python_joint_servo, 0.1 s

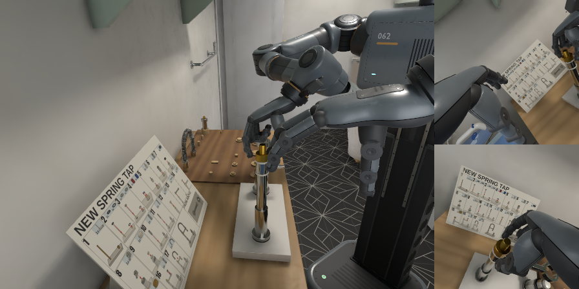R joints 68 38 -70 105 39 -102 129, 614 -43 287, 18 15 -97, 65 -76 0, 27, tips 16 17 124, 26 75 125, 6 44 70, -13 41 62. L joints 58 50 -28 78 91 -67 -29, 717 189 386, 15 -21 -97, -55 79 -26, 96, tips 17 13 122, 29 -106 123, 6 -107 125, -18 -107 121. Torso joints 777. Base. Camera 983 375 570, -46 -78 -42, -85 53 -6
right.servo_j([1.188, 0.667, -1.216, 1.832, 0.680, -1.788, 2.243])
right.gripper.move(0.027)
right.move_thumb(0.016, 0.017, 0.124)
right.move_index(0.026, 0.075, 0.125)
right.move_middle(0.006, 0.044, 0.070)
right.move_ring(-0.013, 0.041, 0.062)
left.servo_j([1.004, 0.871, -0.483, 1.355, 1.590, -1.174, -0.509])
left.gripper.move(0.096)
left.move_thumb(0.017, 0.013, 0.122)
left.move_index(0.029, -0.106, 0.123)
left.move_middle(0.006, -0.107, 0.125)
left.move_ring(-0.018, -0.107, 0.121)
torso.move(0.777)
base.move(0.000, 0.000, 0.000)

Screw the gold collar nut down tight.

right.servo_j([1.171, 0.730, -1.214, 1.881, 0.667, -1.683, 2.126])
right.gripper.move(0.025)
right.move_index(0.025, 0.075, 0.125)
right.move_middle(0.006, 0.044, 0.074)
right.move_ring(-0.013, 0.041, 0.066)
left.servo_j([1.006, 0.869, -0.485, 1.354, 1.588, -1.174, -0.508])
base.move(0.000, 0.000, 0.001)
